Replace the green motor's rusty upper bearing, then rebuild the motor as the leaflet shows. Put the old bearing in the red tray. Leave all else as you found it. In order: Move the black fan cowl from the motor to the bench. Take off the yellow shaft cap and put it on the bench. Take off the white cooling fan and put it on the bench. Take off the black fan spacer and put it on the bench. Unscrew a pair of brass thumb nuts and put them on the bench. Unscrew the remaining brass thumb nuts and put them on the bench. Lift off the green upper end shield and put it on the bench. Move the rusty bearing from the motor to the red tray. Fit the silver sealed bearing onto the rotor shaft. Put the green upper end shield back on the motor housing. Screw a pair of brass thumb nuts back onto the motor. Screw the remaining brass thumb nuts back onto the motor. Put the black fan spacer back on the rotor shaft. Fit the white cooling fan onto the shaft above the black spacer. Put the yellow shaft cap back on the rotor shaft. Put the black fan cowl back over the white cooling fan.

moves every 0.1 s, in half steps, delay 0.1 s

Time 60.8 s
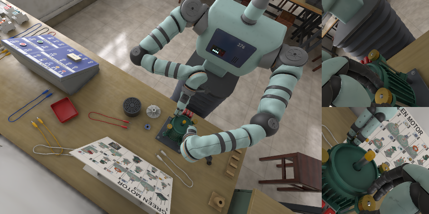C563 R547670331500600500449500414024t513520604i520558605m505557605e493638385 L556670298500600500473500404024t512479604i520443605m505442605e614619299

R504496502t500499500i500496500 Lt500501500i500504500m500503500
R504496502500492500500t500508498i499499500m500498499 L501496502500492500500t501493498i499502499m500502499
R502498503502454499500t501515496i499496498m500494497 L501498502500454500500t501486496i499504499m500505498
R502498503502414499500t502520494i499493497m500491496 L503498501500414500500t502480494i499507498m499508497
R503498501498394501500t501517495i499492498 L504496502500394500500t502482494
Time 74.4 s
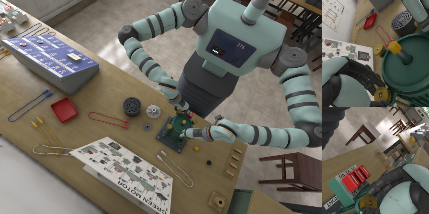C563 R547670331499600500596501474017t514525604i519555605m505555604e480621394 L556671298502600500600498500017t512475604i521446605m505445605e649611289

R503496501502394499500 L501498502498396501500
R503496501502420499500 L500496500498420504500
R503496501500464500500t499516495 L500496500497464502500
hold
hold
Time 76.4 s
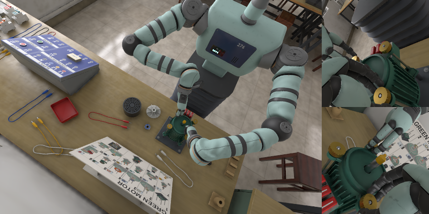C563 R547671331502600501470501405022t515522604i520556605m505556604e485627389 L556671298500600500497500400025t512479604i520442605m505442605e623617295

R502494499498530504500 L501496502499532498500m500499500
hold
L502496503497502499500
hold
Rt498500500m501500501 L501498502500500500500t500499500i500501500
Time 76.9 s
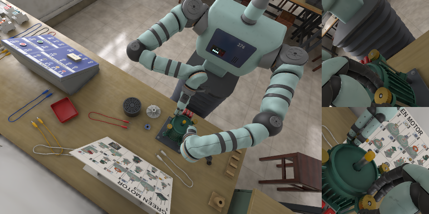C563 R547670331500600500449500414023t514521604i520557605m505556604e491628381 L555670298500600499473500404026t513479604i520442605m506441605e614616299

R503498501501502502500t498501500m501501501 Lt500495500i500504500m500504500
Rt499506499i500498500m500499500 L504498502500502500500
R501498502500502500500t500513497i500495499m500495498 Lt500498500i500504500m500504500
R501498502500500500500t501519494i499492498m500492497 L501496502500500500500t501496499i499501500m500501500
R501498502500468500500 L501498502500468500500t501488497i499504499m500503499
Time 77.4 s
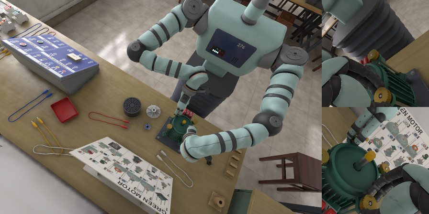C563 R547671331500600500448500415019t513523604i520555605m505555604e491628381 L556670298500600500472500404021t512478605i520445605m505444605e614616299

R501498502500422500500t501518494i499492498m500493497 L503498501500422500500t502481494i499507497m499507497e568526473
R500496500500398500500 L502496503500398500500i499508497
R501496502499390498500 L502496503501392502500t503482494i499509497m500508497
R501498502499390498500 L502496503499390503500
R499498503499390498500 L501496502499390503500t503482494
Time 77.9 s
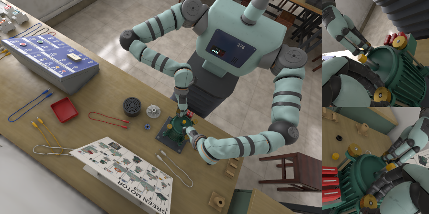C563 R547671331499600502526502403017t513524604i520554605m505555604e482626395 L556671298501600499550499413017t512475604i521446605m505446604e632620293

R500496500499390498500 L503498501501392502500
R499496498499392498500 L503498501501392502500
R499496498501394497500 L502498503499392503500
R502496499501396497500 L502498503499396503500
R502496499501394497500 L502498503501396502500
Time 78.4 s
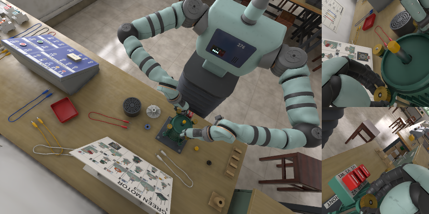C563 R547671331499600501596502472017t513525604i520555605m505555604e480618394 L556671298502600499600498499017t511475604i521446605m506445605e650615290

R502496499501392497500 L499496503499394503500
R503496501500420500500 L499496503498420504500
R503496501500466500500 L499496503497464502500t505482494
R503496501500492500500
L498496501500500500500
